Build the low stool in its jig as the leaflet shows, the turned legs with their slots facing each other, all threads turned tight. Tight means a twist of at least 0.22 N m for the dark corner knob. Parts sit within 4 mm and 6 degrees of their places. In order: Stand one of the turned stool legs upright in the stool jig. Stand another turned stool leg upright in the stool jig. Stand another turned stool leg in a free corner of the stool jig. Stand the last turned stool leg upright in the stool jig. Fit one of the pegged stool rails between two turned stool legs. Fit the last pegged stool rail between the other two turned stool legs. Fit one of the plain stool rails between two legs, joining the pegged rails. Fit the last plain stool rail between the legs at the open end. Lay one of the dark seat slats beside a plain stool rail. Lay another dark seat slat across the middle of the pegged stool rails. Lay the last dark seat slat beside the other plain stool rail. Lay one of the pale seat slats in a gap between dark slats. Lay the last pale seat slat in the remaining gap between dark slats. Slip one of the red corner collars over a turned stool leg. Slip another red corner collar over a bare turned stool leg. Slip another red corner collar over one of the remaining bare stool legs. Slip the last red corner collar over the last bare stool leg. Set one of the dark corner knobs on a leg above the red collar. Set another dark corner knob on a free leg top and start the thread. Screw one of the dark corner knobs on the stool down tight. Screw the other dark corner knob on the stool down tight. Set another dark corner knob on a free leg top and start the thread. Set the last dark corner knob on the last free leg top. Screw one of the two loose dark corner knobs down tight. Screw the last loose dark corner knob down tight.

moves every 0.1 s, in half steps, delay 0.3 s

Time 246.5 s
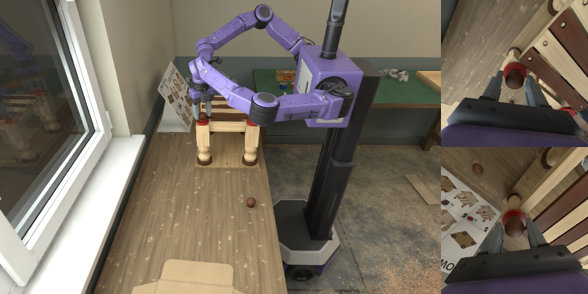C537 R481662585499600500584501445048e551581626 L480660520500600500582500558048e536616458

R503500499503350499500 L500500500500352500500
R500500500501350498500 L500500500500352500500e507462504
R500500500500350500500 L500500500500352500500
R500498500500352500500 L500500500500350500500e509460508
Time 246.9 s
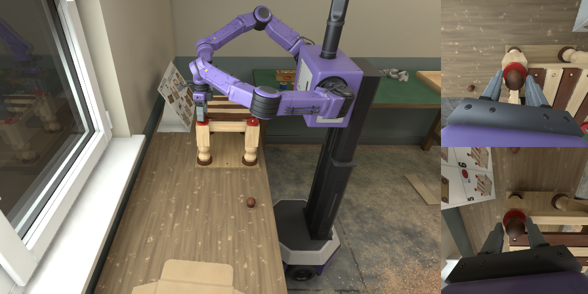C537 R481662585499600500596501528048e550583628 L480661520500600500510500600048e537609458

R502500501500350500500 L500498500500350500500
R500498500500350500500 L502498501500352500500e510462511
R500500500500350500500 L500498500502352501500
R500498500500350500500 L500500500502352501500
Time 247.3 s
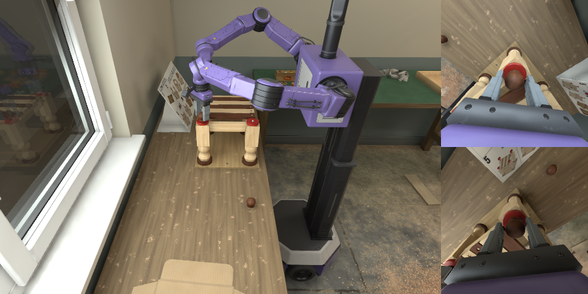C537 R481661585500600500540500592048e549585630 L480661520500600500430500572048e538602459

R500500500500352500500 L500500500500352500500e510462518
R502500501500352500500 L501500498501352498500
R502500501500350500500 L501500498501352498500
R502500501500350500500 L500500500500352500500e513462524
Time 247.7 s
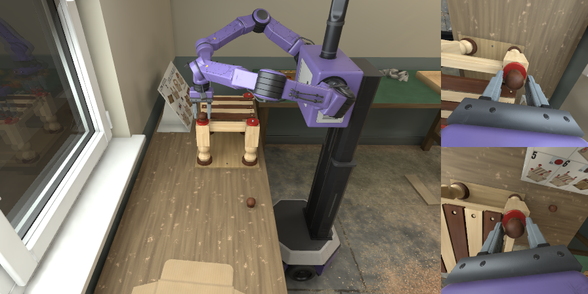C537 R481661585500600500455500589048e549587631 L480661520499600500400499493048e540595462

R500498500500350500500 L500498500500352500500
R500498500500350500500 L500498500500352500500
R501498498500350500500e499500497 L500498500500352500500e517462534
R500500500500350500500 L500500500500352500500
